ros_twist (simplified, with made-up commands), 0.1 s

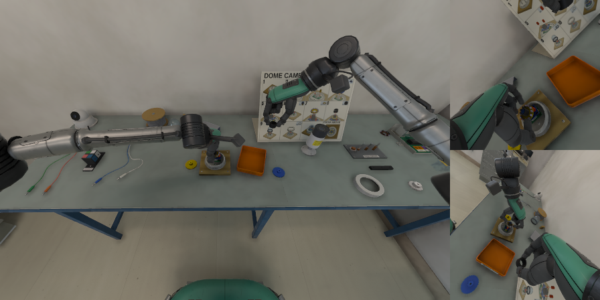R 593 -156 881, 0 1 -100, 25 97 1, 8, tips 16 31 125, 16 63 126, 7 45 63, -10 43 56, -22 42 51. L 563 37 764, 3 0 -100, -98 19 -3, 21, tips 17 -22 107, 17 -71 108, 6 -44 67, -10 -41 60, -21 -40 54. Base. Head 0 32. Camera 204 0 1175, 67 0 -74, 0 -100 0

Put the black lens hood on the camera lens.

right_twist: {linear: {x: -0.008, y: 0.070, z: -0.032}, angular: {x: 0.00, y: 0.00, z: 0.00}}
right_gripper: {position: 0.000}
right_thumb: {thumb_x: 0.000, thumb_y: 0.000, thumb_z: 0.000}
right_index: {index_x: 0.000, index_y: 0.000, index_z: 0.000}
right_middle: {middle_x: 0.000, middle_y: 0.000, middle_z: 0.000}
right_ring: {ring_x: 0.000, ring_y: 0.000, ring_z: 0.000}
right_little: {little_x: 0.000, little_y: 0.000, little_z: 0.000}
left_twist: {linear: {x: 0.006, y: 0.000, z: 0.139}, angular: {x: 0.00, y: 0.00, z: 0.00}}
left_gripper: {position: 0.029}
left_thumb: {thumb_x: -0.010, thumb_y: 0.064, thumb_z: 0.017}
left_index: {index_x: -0.010, index_y: -0.066, index_z: 0.009}
left_middle: {middle_x: 0.000, middle_y: 0.000, middle_z: 0.031}
left_ring: {ring_x: 0.001, ring_y: 0.001, ring_z: 0.023}
left_little: {little_x: -0.003, little_y: 0.000, little_z: 0.019}
cmd_vel: {linear: {x: 0.000, y: 0.000}, angular: {z: 0.00}}
head: {pan: 0.00, tilt: 0.00}
